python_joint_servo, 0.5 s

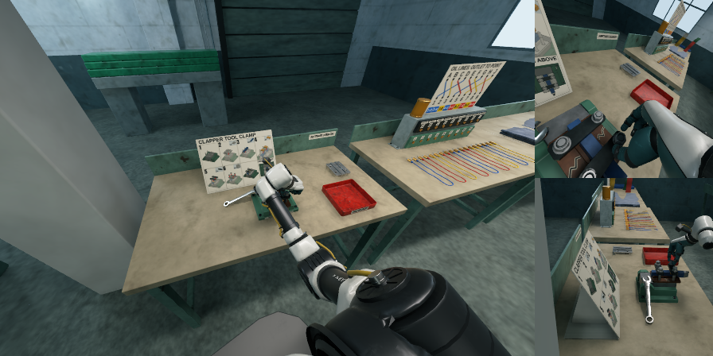R joints 22 16 89 -20 -94 82, 504 -435 993, 23 2 -97, 7 -100 -1, 15, tips 16 26 125, 15 68 126, 6 43 74, -10 40 66, -21 39 60. Torso joints 456. Base. Camera 63 -50 1568, 65 -41 -65, -53 -85 0
arm.servo_j([0.386, 0.281, 1.556, -0.347, -1.641, 1.434])
arm.gripper.move(0.015)
arm.move_thumb(0.016, 0.026, 0.125)
arm.move_index(0.015, 0.068, 0.126)
arm.move_middle(0.006, 0.043, 0.074)
arm.move_ring(-0.010, 0.040, 0.066)
arm.move_little(-0.021, 0.039, 0.060)
torso.move(0.456)
base.move(0.000, 0.000, 0.000)

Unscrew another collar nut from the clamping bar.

arm.servo_j([0.685, 0.167, 1.069, -0.555, -1.947, 2.144])
arm.move_middle(0.006, 0.043, 0.075)
